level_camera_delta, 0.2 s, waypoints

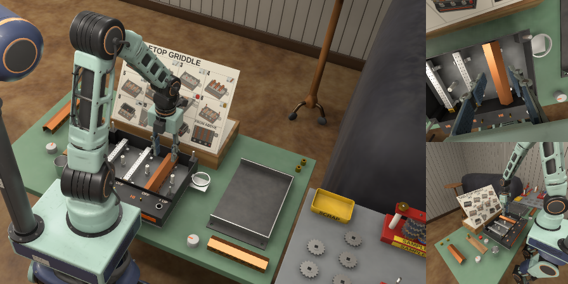R -73 1106 1067, 0 100 -1, 92 0 -39, 50. Base. Camera 1241, 5 70 71, 100 -8 0

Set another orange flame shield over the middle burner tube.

R500500500 B495506500
